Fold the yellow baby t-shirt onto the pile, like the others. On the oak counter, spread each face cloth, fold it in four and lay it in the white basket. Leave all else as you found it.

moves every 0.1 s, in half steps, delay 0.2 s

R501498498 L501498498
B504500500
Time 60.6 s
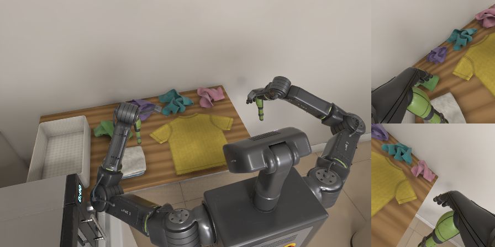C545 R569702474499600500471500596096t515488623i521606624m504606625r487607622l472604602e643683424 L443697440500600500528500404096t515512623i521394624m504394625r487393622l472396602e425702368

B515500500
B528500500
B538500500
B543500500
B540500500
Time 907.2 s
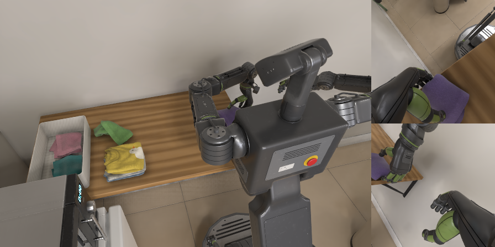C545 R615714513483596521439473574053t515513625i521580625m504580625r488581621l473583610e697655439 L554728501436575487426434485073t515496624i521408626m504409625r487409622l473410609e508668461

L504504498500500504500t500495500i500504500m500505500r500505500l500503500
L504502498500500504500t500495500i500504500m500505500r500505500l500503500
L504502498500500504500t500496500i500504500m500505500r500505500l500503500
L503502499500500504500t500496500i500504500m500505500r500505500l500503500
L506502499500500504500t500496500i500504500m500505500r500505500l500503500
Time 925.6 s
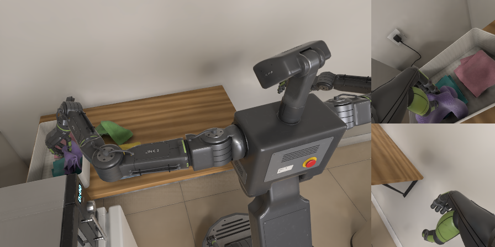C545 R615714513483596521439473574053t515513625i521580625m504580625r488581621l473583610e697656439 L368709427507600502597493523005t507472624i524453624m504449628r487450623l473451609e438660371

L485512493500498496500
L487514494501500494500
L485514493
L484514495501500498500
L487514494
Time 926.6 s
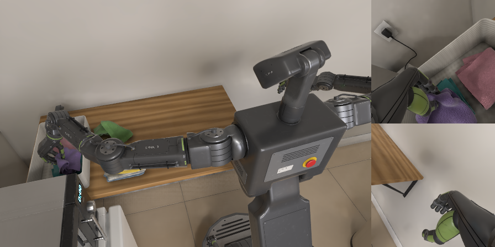C545 R615714513483596521439473574053t515513625i521580625m504580625r488581621l473583610e697656439 L359717425513599503596486523005t507472624i524453624m504449628r487450623l473451609e437663380

L491516495501500503500
L490516496500500504500
L490516496498500503500e501500514
L491516495498500503500
L495508497
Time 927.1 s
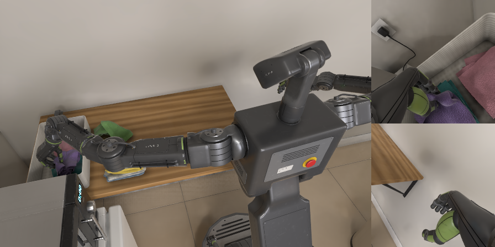C545 R615714513483596521439473574053t515513625i521580625m504580625r488581621l473583610e697656439 L355723424511599503597488523005t507472624i524453624m504449628r487450623l473451609e437665384

hold
hold
hold
L498496496500500504500
L493494496499500509500
L491494495498500511500
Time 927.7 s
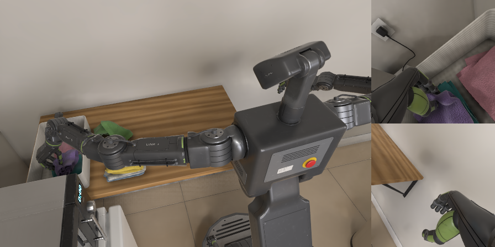C545 R615714513483596521439473574053t515513625i521580625m504580625r488581621l473583610e697657439 L354725424510599502597489523005t507472624i524453624m504449628r487450623l473451609e437665386

L493494496498500508500
L496494495499500506500
hold
hold
hold
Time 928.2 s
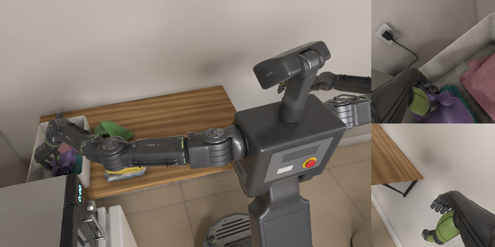C545 R615714513483596521439473574053t515513625i521580625m504580625r488581621l473583610e697657439 L352724423503600501597497523005t507471624i524453624m504449628r487450623l473451609e437665384

hold
L503496499501498503500t509481495i497506497m500506496r500499500l498497501
L504496500500498504500t508497499i498489502m499488500r500489501l496485503
L506496499499500506500t507517501i500470503m500474500r498468500l497467502
L507494500499500506500t507525500i500466501m501469498r499466499l502470500
L507494500499500506500t503526499i498474498r502478498l504478497
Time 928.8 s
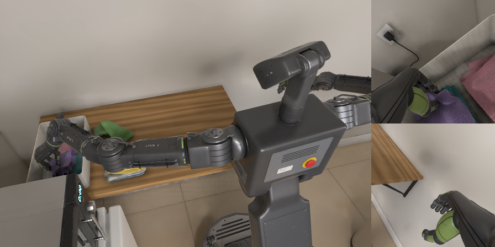C545 R615714513483596521439473574053t515513625i521580625m504580625r488581621l473583610e697657439 L352724423502600501597498524006t508471624i523452625m504448628r487448623l471449610e437665383

L506494499499500506500t502517499i498484498m500486498r502490498l503490497
L504494500499500506500t500506500i499493499m500494499r501495499l501492498
L506496501500500504500t500499501r500497499l500494498
L507496500500500504500t499497500
L506494499499500506500t500497500
